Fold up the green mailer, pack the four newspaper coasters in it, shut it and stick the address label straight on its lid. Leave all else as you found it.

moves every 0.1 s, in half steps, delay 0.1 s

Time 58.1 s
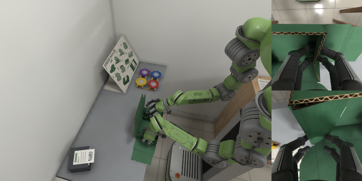C550 R518735405430570515470491405043t518472647i518531648m482527647r482472647e637694412 L513748358478597507470500405000t518504644i518491644m482492646r482506646e593695317

R498526500511500506500i500498499
R498516502i500497499
Ri500496499
Rt500501500
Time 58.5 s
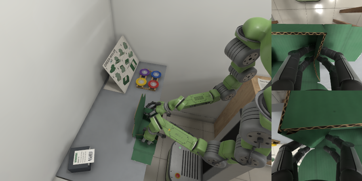C550 R518738405427565520471496404044t518472647i518531647m482527647r482472647e638695413 L513748358478597507470500405000t518504644i518491644m482492646r482506646e593695317

Ri500496500
Ri500495500
Rt500501500
Ri500494499
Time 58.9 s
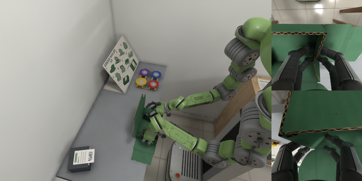C550 R519739405427565520471496404042t518472647i518531647m482527647r482472647e638695413 L513748358478597507470500405000t518504644i518491644m482492646r482506646e593695317

hold
Ri500494499
Ri500493499
Rt500503500i500496499m500498500r500502500 Lt500485492i500527487m500527484r500472483
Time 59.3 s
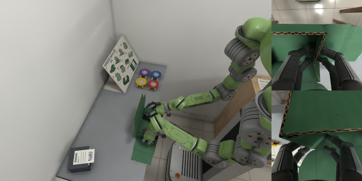C550 R519739405427565520471496404041t518472647i518530647m482527647r482472647e638695413 L513748358478597507470500405000t518504644i518491644m482492646r482506646e593695317

R497504505502498500500t500505500i500498499m500495500r500505500 Lt500476485i500538475m500538472r500461471
R497506507504498499500t500501500i500499499r500505500 Lt500475484i500540474m500539471r500460469
R497508507t500499500m500495500r500505500 L500522498500500500500m500539471
R497510507502498500500i500499500m500495500r500505500 L498514500499500496500
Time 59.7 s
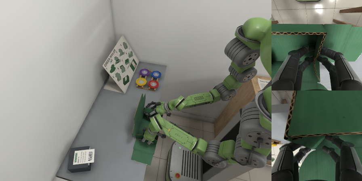C550 R519739406427565520471498404040t518475647i518531647m482523647r482476647e638695413 L513748358478597507470500405000t518503644i518491644m482493646r482506646e593695317

R499510506m500495500r500505500 L498504500496500493500
R502508508502500498500m500495500r500505500 L496494503496500491500
R502508508m500495500r500501500 L496492503498500492500
R502508508502502500500i500499500m500495500
